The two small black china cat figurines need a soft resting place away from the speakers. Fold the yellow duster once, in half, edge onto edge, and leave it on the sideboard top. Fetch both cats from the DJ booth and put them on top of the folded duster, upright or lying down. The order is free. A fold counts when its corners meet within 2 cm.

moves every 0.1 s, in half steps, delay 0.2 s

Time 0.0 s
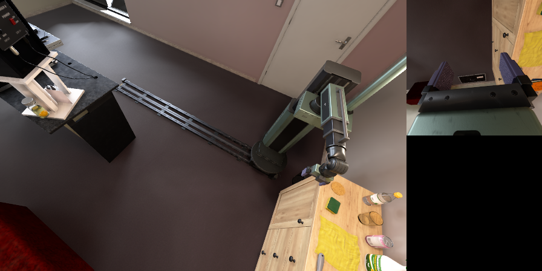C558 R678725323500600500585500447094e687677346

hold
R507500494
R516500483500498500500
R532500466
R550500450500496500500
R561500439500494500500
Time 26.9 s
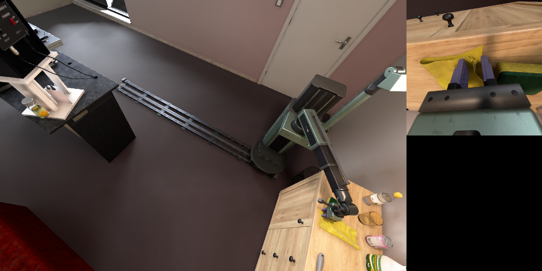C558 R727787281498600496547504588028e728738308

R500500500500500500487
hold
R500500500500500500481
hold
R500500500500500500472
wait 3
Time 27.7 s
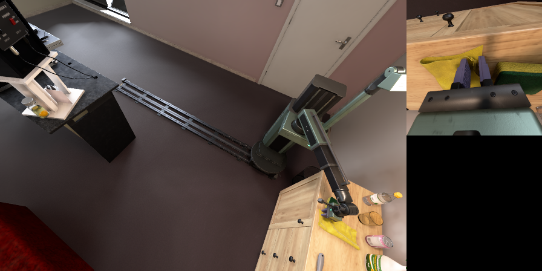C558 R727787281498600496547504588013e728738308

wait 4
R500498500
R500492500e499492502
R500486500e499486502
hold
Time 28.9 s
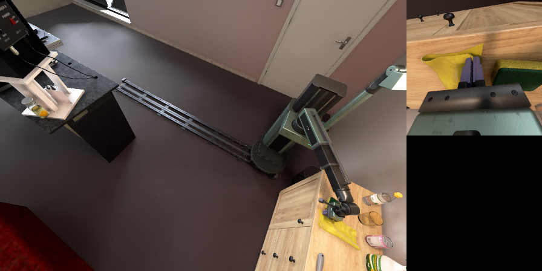C558 R727785281498600496547504588002e728736308

R503496508480520487500
R503494508478524486500
R502492510478524486500
R502490510478524486500
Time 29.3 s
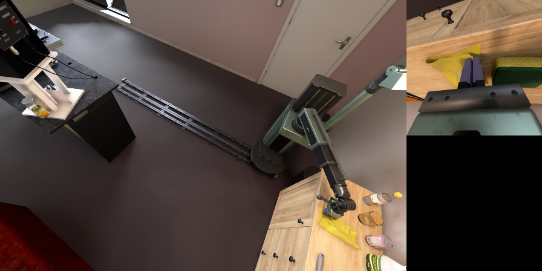C558 R727784283504599484559511580002e726736314

R501488507480522487500
R502488505483518488500
R501492503490512493500
hold
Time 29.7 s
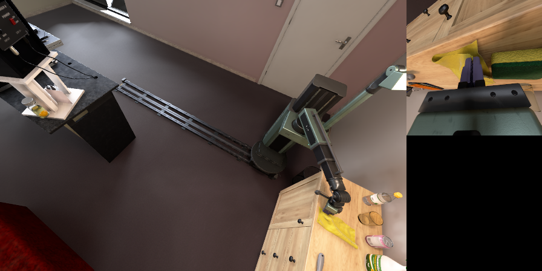C558 R728782284509594467574516566002e724736324

hold
hold
R500490500e499490502
R500476500e499476502
R500468500e499468502
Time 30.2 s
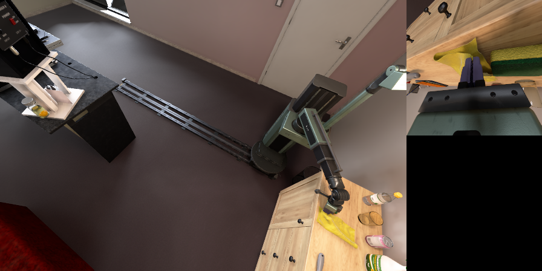C558 R728781285510593464576516563002e724736327

R500472500e499472502
R500486500e499486502
hold
hold
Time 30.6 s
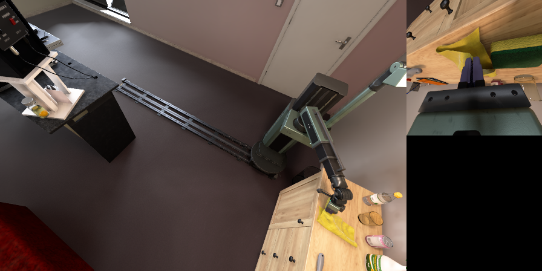C558 R728775285510593464576516563002e724730327

hold
R500504500
R500514500e499516502
R500522500e499522502
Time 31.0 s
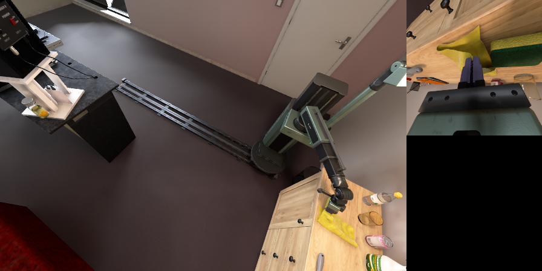C558 R728775285510593464576516563002e724730327

R500518500e499518502
hold
hold
hold
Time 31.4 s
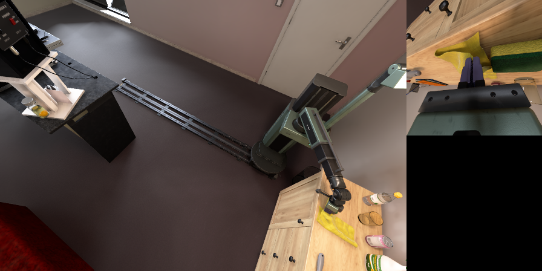C558 R728779285510593464576516563002e724733327

hold
R503502508503500499500
R506506516506500501500
R507506518508500501500
R506504516508500501500
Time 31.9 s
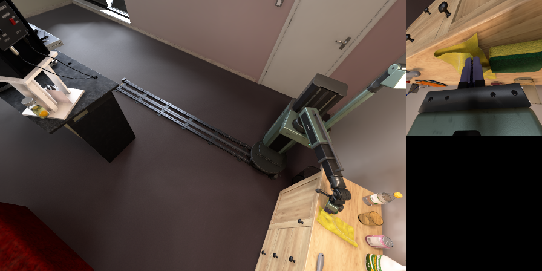C558 R728779286510593465576515563002e724733327

R504502511
R503502503502500501500
R500500500
hold
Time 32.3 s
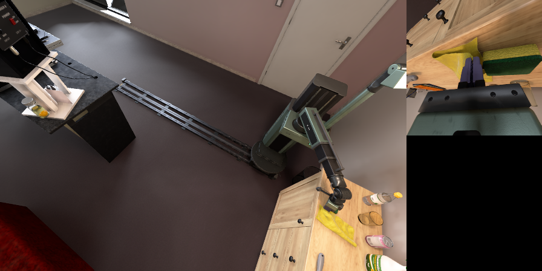C558 R729780289509595470576513564002e725733328

hold
R500498504
R502498510498500499500
R503498514496500500500
R503498514496500500500
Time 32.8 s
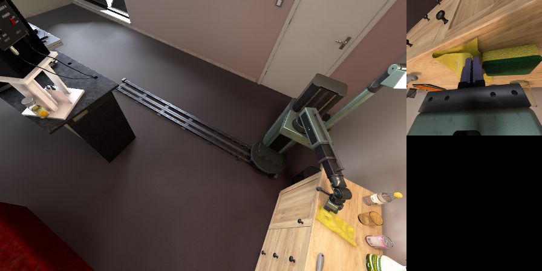C558 R729780289509595470576513564002e725733329

R502498510
hold
hold
R500500500
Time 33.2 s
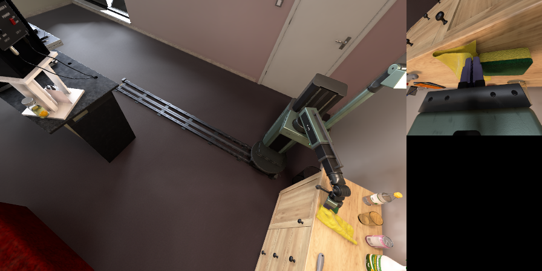C558 R730779292509594467576515564002e726733333

hold
hold
R498504504506498502500
R495506507509494504500
R496504505
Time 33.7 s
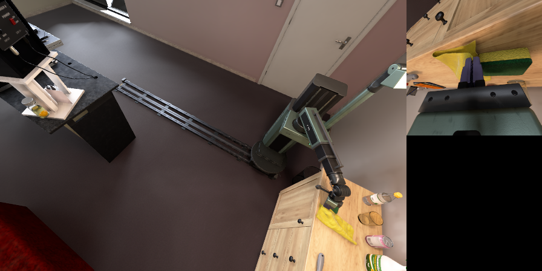C558 R730779292509594467576515564002e726733333

R499502502502498501500
R500500500
hold
R500500500500500500516
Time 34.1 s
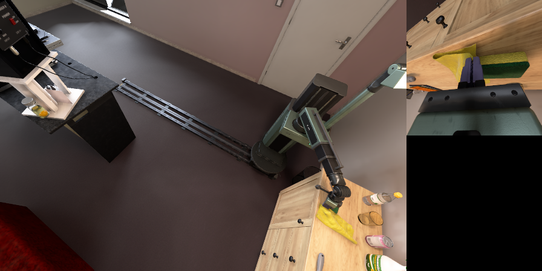C558 R729780293508596472573513567002e726733331

hold
hold
hold
hold
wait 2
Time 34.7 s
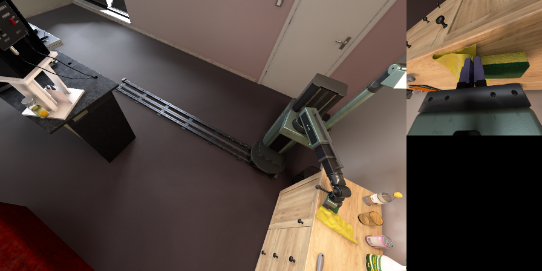C558 R729780293508596472573513567005e726733331

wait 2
R500492500e500492500
R500482500e500482500
R500470500e500470500
R500458500e499462502
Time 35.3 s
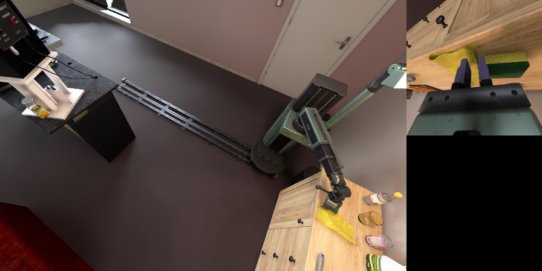C558 R729779293508596472573513567018e726733331

R500448500e500458504
R500444500e499456506
R500444500e500458504
R500446500e499458502
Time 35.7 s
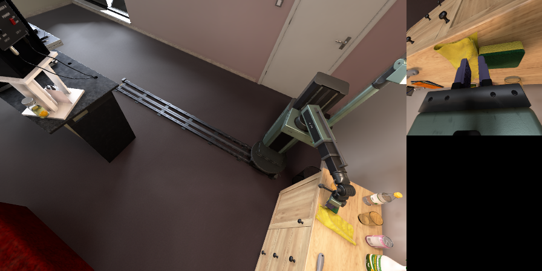C558 R729772293509595472573513567018e726725332

R500446500e499458502
R500446500e499458502
R500444500e499458502
R500446500e499458502
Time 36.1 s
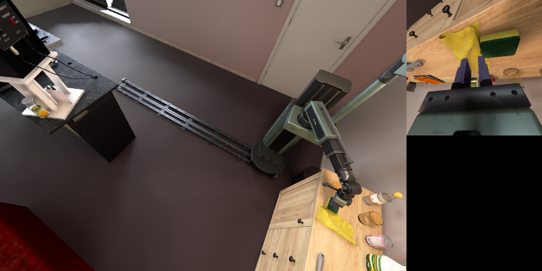C558 R729761293509595471573514567018e725715332

R500446500e500458500
R500448500e500458500
R500446500e499458502
R500446500e499458502
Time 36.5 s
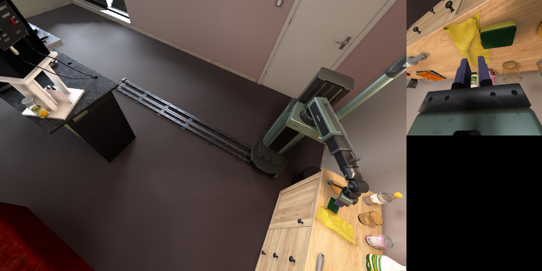C558 R729751293509595471573514567018e725705332

R500448500e500458500
R500456500e501458498
R500468500e502466496
R500484500e500484500
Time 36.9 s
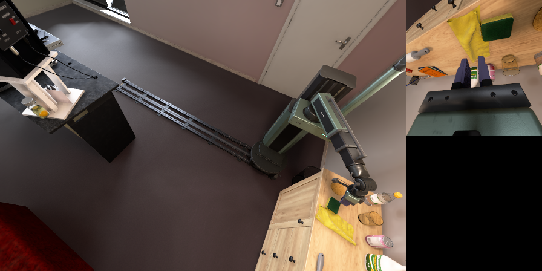C558 R729741293509595471573514567018e725695332

hold
hold
hold
hold
R498504504505490504503
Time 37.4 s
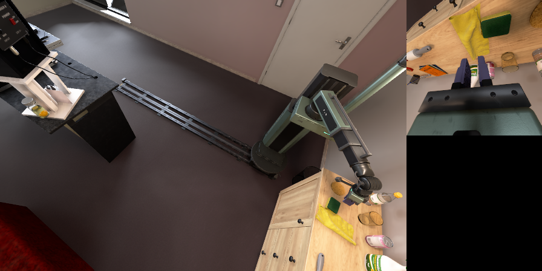C558 R729737293508596472573513567018e726690331

R498506506511480509505
R496506505512474512500
R495506507514470513504
R494506508514470513500
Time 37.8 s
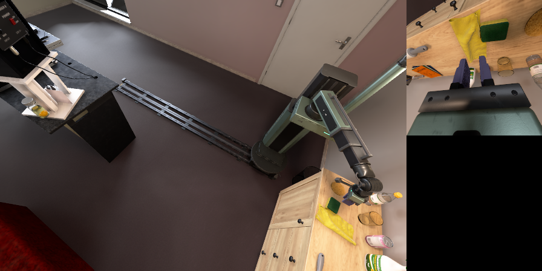C558 R729738293507597478565513575023e726690330

R495504507514470513500
R495504507514472513500
R494502504510478511500
R497502503506488507500
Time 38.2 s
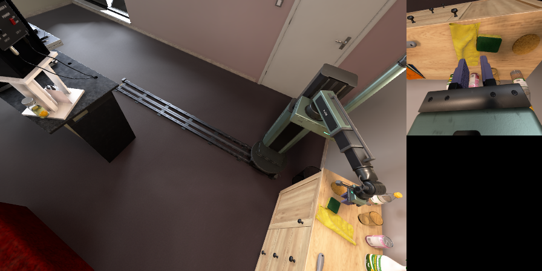C558 R728739295501599489545509589026e727690326

R499500502504496502503
R500500500
hold
hold
